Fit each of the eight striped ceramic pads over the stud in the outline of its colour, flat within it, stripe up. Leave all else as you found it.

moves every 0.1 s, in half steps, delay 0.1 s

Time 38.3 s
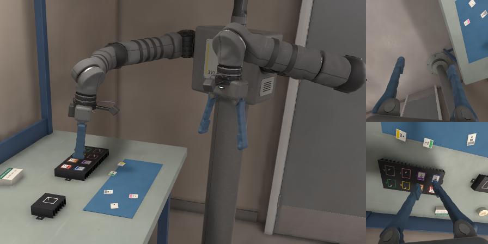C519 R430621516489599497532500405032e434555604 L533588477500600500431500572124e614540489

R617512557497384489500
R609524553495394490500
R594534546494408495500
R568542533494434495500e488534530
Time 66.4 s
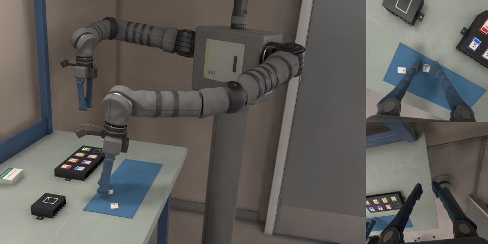C519 R411608593500600500519500598028e419536676 L451634483483598497484500599031e541567513

L500520500
hold
hold
hold
L500508500501500499490
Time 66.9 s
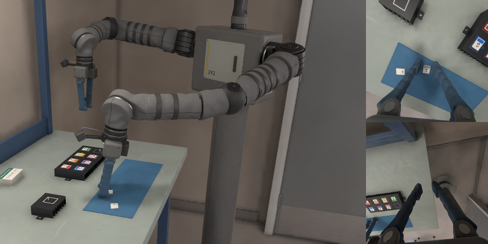C519 R411608593500600500519500598028e419536676 L451636483483598497484500599030e540568514

L500508500500500500490
L500508500500500500490
hold
L500508500500500500490
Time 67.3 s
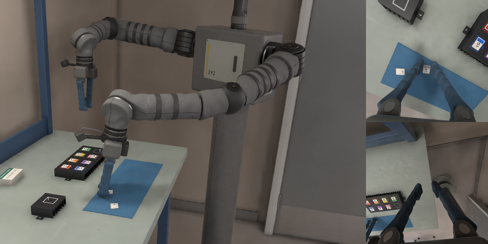C519 R411608593500600500519500598028e419536676 L451636483483598497484500599021e540568514

hold
hold
hold
L500506500500500500495
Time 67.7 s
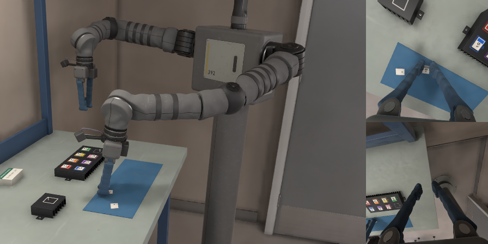C519 R411608593500600500519500598028e419536676 L451636483483598497484500599015e540568514

hold
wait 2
L500496500
L500482503
L495458517500502500500e504480490
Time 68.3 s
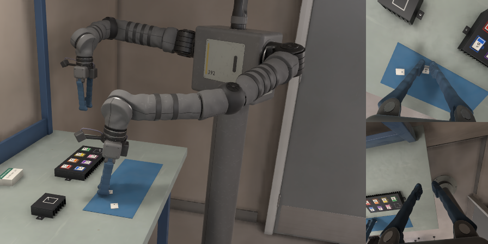C519 R411608593500600500519500598028e419536676 L451635483483598497484500599014e540568514

L487438537500506500500e501472490
L476438570500512500500
L468448596501516499500
L460470619501520499500
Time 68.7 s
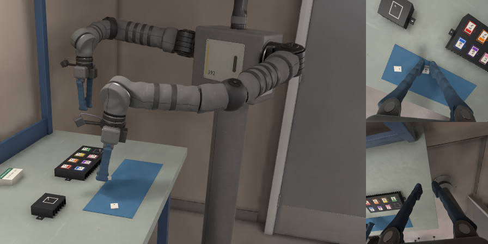C519 R411608593500600500519500598028e419536676 L448626493482598498489500599014e540565513

L456484629501522499500
L455496636501522499500
L455498636501522499500
L455500636500524500500
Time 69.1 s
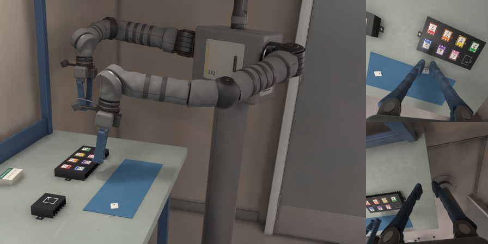C519 R411608593500600500519500598028e419536676 L440624515483599500502500600014e534565519

L455500633500524500500
L460502622501522501500
L466502605501518501500
L474508575501512501500
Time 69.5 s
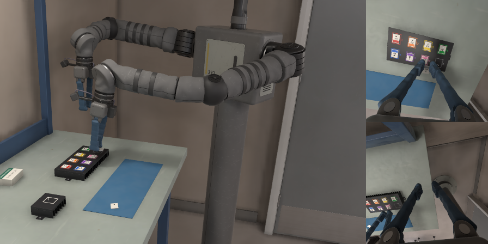C519 R411608593500600500519500598028e419536676 L433624537483599503516500599013e527565529

L485514546
L492516520
L497514509500502500500
L499508501
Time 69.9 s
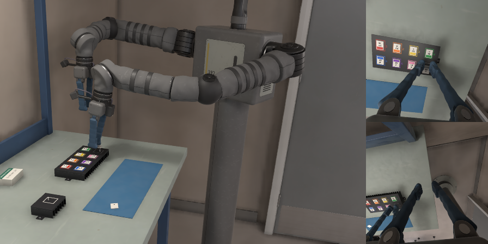C519 R411608593500600500519500598028e419536676 L431626542483598504518499598013e525567532

hold
hold
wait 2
L500504500
L500508500
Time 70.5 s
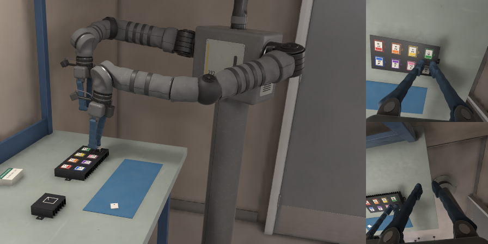C519 R411608593500600500519500598028e419536676 L431627543483599504519500598014e524567533

L501510501
L501508501
L500506500
L500506500
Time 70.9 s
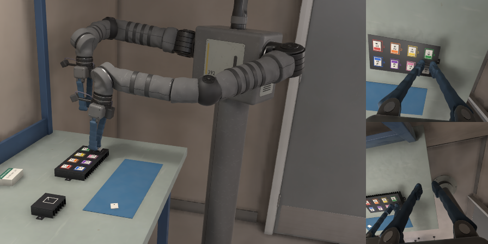C519 R411608593500600500519500598028e419536676 L431628543483599503519500598014e525568533

L500508500
L500508500
L500508500
L500506500
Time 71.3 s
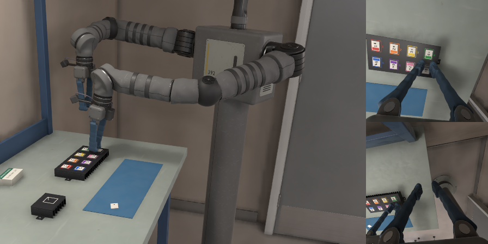C519 R411608593500600500519500598028e419536676 L431629543483599504519500598014e525568533

L500504500
hold
hold
L500500500500500500513
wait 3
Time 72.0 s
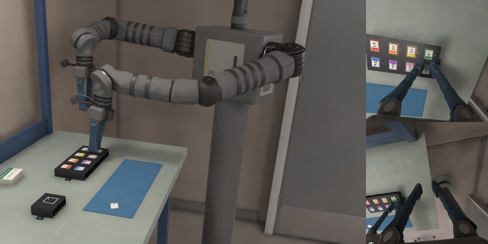C519 R411608593500600500519500598028e419536676 L431630543483599504519500598014e525568533

hold
hold
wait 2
L500490497
L500472497500500500537
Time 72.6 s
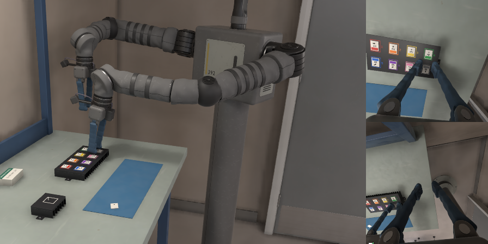C519 R411608593500600500519500598028e419536676 L431630543483599503519500598027e525568533

L499444499e499466486
L499420501500500500540
L500406500500500500540
L501402501500500500540
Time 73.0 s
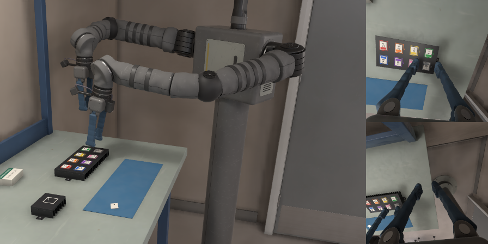C519 R411608593500600500519500598028e419536676 L431618543483598503519500598066e524561531

L501408501500500500540
L500420500500500500540
L499448501500500500520
L499472501
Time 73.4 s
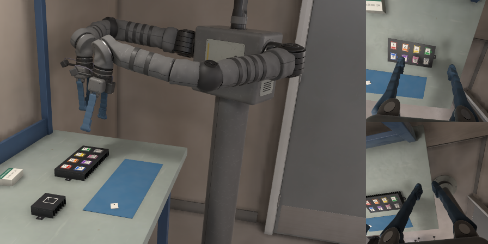C519 R411608593500600500519500598028e419536676 L431604543483598503519500598124e524554530

hold
hold
hold
hold
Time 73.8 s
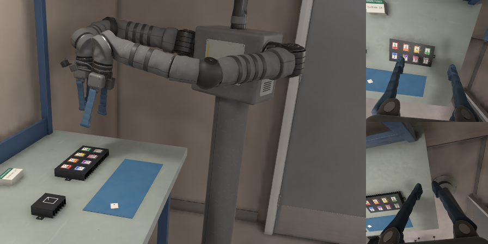C519 R411608593500600500519500598028e419536676 L431602543483598503519500598124e523553530

hold
hold
hold
hold
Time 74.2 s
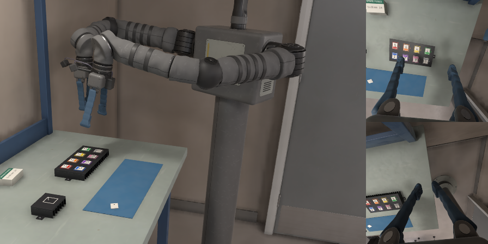C519 R411608593500600500519500598028e419536676 L431603543483598503519500598124e523553530

hold
hold
hold
hold
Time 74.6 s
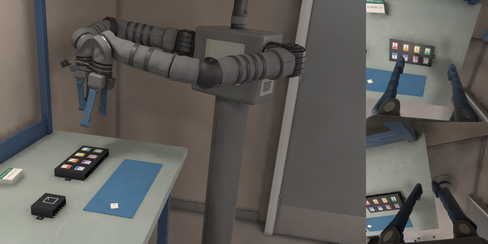C519 R411608593500600500519500598028e419536676 L431603543483598503519500598124e523553530

done
